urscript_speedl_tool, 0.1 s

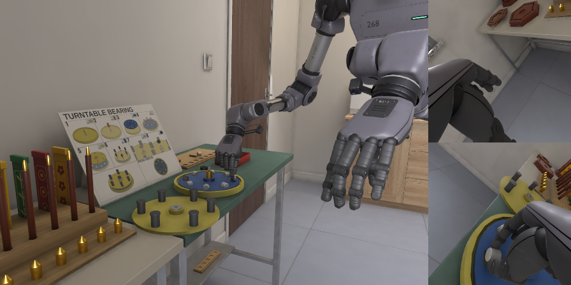R 64 316 1033, 0 100 0, -41 0 -91, 6, tips 15 32 124, 22 60 125, 5 45 63, -12 43 56, -28 40 51. L 213 156 450, 0 100 0, 79 0 61, 96, tips 15 12 123, 26 -105 124, 5 -106 125, -16 -106 122, -40 -102 103. Base. Camera 360, 0 19 98, 100 -1 0

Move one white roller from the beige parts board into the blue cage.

speedl(in_tool([-0.001, 0.001, 0.024, 0.00, 0.00, 0.00]), a=5) # right
rq_move(255) # right
set_thumb([0.000, 0.000, 0.000]) # right
set_index([0.000, 0.000, 0.000]) # right
set_middle([0.000, 0.000, 0.000]) # right
set_ring([0.000, 0.000, 0.000]) # right
set_little([0.000, 0.000, 0.000]) # right
speedl(in_tool([0.000, 0.000, 0.000, 0.00, 0.00, 0.00]), a=5) # left
rq_move(0) # left
set_thumb([0.000, 0.000, 0.000]) # left
set_index([0.000, 0.000, 0.000]) # left
set_middle([0.000, 0.000, 0.000]) # left
set_ring([0.000, 0.000, 0.000]) # left
set_little([0.000, 0.000, 0.000]) # left
set_base([0.000, 0.000, 0.00])
